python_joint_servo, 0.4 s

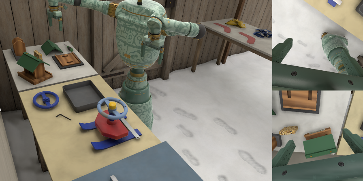R joints 108 65 -87 88 -133 131 156, 474 -427 1152, 0 0 -100, 0 100 0, 110. L joints 135 70 -112 105 152 -127 79, 412 392 1186, 0 0 -100, 0 -100 0, 110. Torso joints 372. Base. Camera 1467 1088 1788, -67 -50 -55, -64 77 8
right.servo_j([1.884, 1.137, -1.525, 1.543, -2.318, 2.291, 2.727])
right.gripper.move(0.110)
left.servo_j([2.358, 1.220, -1.960, 1.824, 2.644, -2.214, 1.373])
left.gripper.move(0.110)
torso.move(0.372)
base.move(0.000, 0.000, 0.000)

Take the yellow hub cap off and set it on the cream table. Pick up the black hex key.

right.servo_j([1.885, 1.136, -1.525, 1.544, -2.318, 2.292, 2.728])
left.servo_j([2.358, 1.222, -1.960, 1.824, 2.644, -2.215, 1.372])
base.move(0.041, 0.047, 0.032)
